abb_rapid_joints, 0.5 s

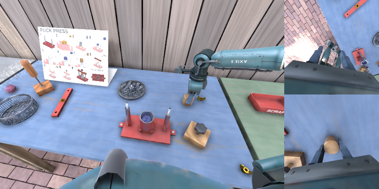R joints 103 55 -121 95 -83 69 -24, 475 -320 893, -1 0 -100, 87 -49 -1, 47. L joints 128 69 -95 116 -63 111 -99, 341 307 1158, -1 0 -100, 50 -87 0, 57. Torso joints 398. Base. Camera 109 -15 1328, 70 -13 -71, -18 -98 0
T_ROB_R: MoveAbsJ [103.2,54.9,-121.4,94.9,-83.4,69.2,-23.9], vmax, fine, tool0;
T_ROB_R: g_MoveTo 46.8;
T_ROB_L: MoveAbsJ [127.7,69.0,-95.1,115.5,-63.1,111.0,-98.9], vmax, fine, tool0;
T_ROB_L: g_MoveTo 57.0;
Set_torso [397.8];
Set_base [0.0,0.0,0.0];

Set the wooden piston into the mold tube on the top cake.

T_ROB_R: MoveAbsJ [105.0,55.1,-120.6,95.6,-82.6,71.4,-23.6], vmax, fine, tool0;
T_ROB_R: g_MoveTo 40.4;
Set_base [0.0,0.1,0.0];
